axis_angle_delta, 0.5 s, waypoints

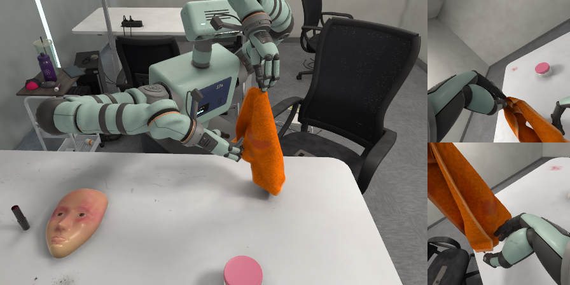R 443 -213 115, -18 85 -50, 94 0 -34, 36, tips 13 15 104, 18 64 105, 4 64 105. L 494 -180 283, 15 -14 -98, -95 24 -18, 0, tips 13 -37 103, 16 -48 106, 3 -39 102. Camera 881 -682 603, -59 54 -61, 68 73 0

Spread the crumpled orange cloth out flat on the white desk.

right position: 0.0 0.0 0.0; gripper: 3.5; thumb: 0.0 0.0 0.0; index: 0.0 -0.1 0.0; middle: 0.0 0.0 0.0
left position: 0.0 0.0 0.1; rotation: -0.33 0.49 0.80 0.6; thumb: 0.2 -1.4 -0.7; index: 0.0 1.4 -0.5; middle: 0.0 0.0 0.0
